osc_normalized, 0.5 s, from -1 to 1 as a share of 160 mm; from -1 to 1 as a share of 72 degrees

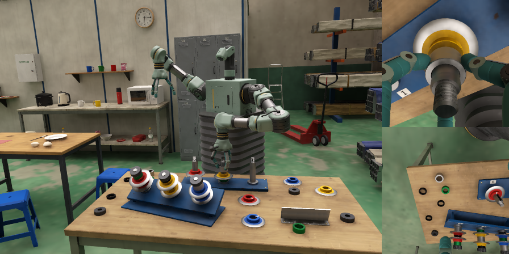R 373 -257 463, 0 0 -100, 0 100 0, 142, tips 0 -82 147, 71 41 147, -71 41 147. L 376 224 107, 0 0 -100, 53 -85 0, 39, tips 0 28 146, 24 -14 146, -23 -14 146. Base. Camera 1517 1171 647, -68 -70 -21, -71 70 -5

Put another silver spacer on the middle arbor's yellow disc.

[0.000, 0.000, 0.000, 0.000, 0.000, 0.000, -1.00, 0.000, 0.000, 0.000, 0.000, 0.000, 0.000, 0.000, 0.000, 0.000, 0.000, 0.001, -0.023, 0.000, 0.000, 0.000, 0.32, 0.000, 0.127, 0.039, 0.138, -0.086, 0.059, -0.123, -0.075, 0.052, 0.000, 0.000, 0.000]
